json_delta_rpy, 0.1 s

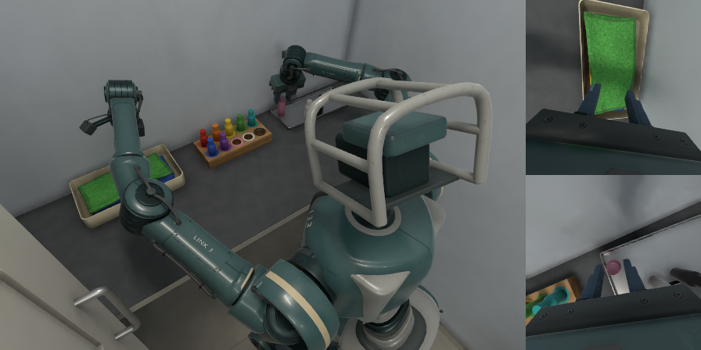R 573 -373 80, 34 -15 -93, -40 -91 0, 36. L 647 189 154, 23 14 -96, 91 -39 16, 44. Base. Camera -73 391 781, 47 -47 -75, -72 -69 -2

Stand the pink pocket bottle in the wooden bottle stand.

{"right": {"grip": 0.28}}
